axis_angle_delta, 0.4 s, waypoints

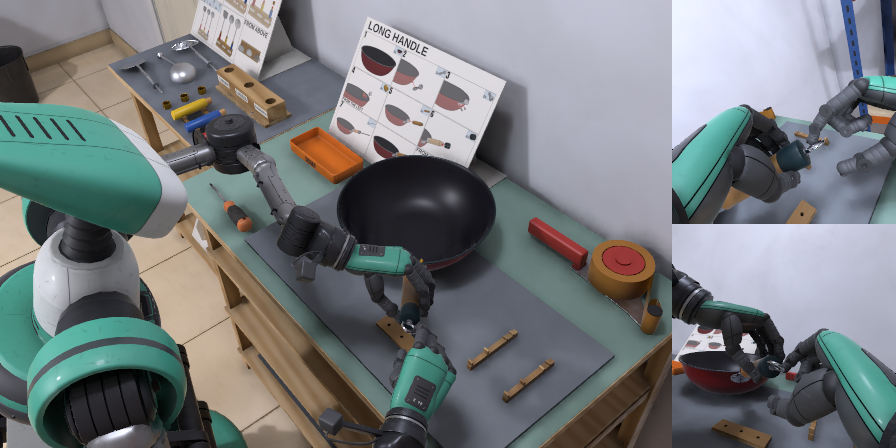R 521 -226 136, 30 83 -48, 66 18 73, 19, tips 15 24 124, 15 72 126, 7 44 74, -10 40 66, -22 39 60. L 550 -176 142, 26 -45 -86, -86 30 -41, 22, tips 15 -25 124, 20 -63 124, 4 -61 125, -12 -62 121, -27 -62 109. Base. Camera 262 -769 952, 21 70 -68, 93 -36 -8

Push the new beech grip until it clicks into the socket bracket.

right position: 0.3 0.1 0.4; rotation: -0.61 0.60 0.51 0.8; gripper: 0.1; thumb: 0.0 -0.1 0.0; index: 0.4 -2.7 -0.8; middle: 0.0 0.0 0.0; ring: 0.0 0.0 0.0; little: 0.0 0.0 0.0
left position: 0.5 0.2 0.7; rotation: -0.27 -0.25 0.93 0.9; gripper: 0.7; thumb: 0.7 -4.7 -2.3; index: 0.0 2.0 -0.8; middle: 0.1 1.0 -0.5; ring: 0.0 0.6 -0.3; little: 0.0 0.2 0.0
base: 0.0 0.0 0.0
